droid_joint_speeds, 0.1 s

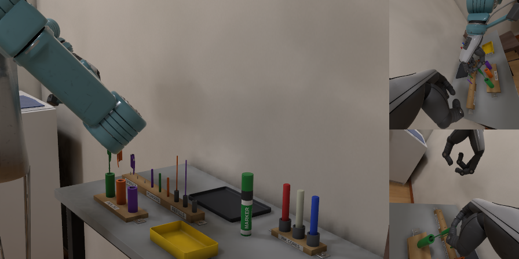R joints 45 12 -77 106 9 -75 47, 404 69 935, 15 0 -99, 80 58 12, 0, tips 18 38 106, 19 52 108, 7 45 65. L joints 58 71 -73 123 68 -39 5, 412 215 1007, 7 -8 -99, -66 75 -11, 5, tips 18 -32 106, 18 -61 108, 6 -43 74. Torso joints 403. Base. Camera -284 -1341 1384, 54 80 -26, 83 -55 1

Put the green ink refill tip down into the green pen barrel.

[-0.01, 0.00, 0.00, -0.02, -0.01, 0.02, 0.00, 1.00, 0.000, -0.020, 0.005, 0.000, 0.015, 0.005, 0.000, 0.000, 0.000, 0.00, 0.00, 0.00, 0.00, 0.00, 0.00, 0.00, 0.95, 0.000, 0.000, 0.000, 0.000, 0.000, 0.000, 0.000, 0.000, 0.000, 0.000, 0.000, 0.000, 0.00]
